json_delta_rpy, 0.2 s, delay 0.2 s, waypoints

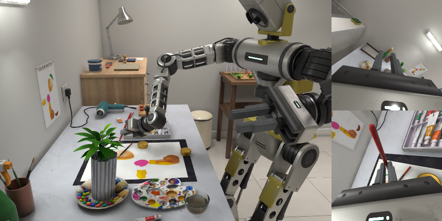R 543 -313 76, 47 -74 -48, -85 -22 -48, 8. L 497 396 386, 96 -28 -10, -20 -86 47, 22. Base. Camera 812 762 572, -38 -86 -34, -91 40 0

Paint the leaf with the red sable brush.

{"right": {"position": {"x": -14.7, "y": 0.0, "z": -0.3}, "rotation": {"roll": 0.0, "pitch": 0.2, "yaw": -0.2}, "grip": 0.00}, "left": {"position": {"x": 0.1, "y": 0.0, "z": -0.5}, "rotation": {"roll": -0.4, "pitch": 0.1, "yaw": -0.2}}}
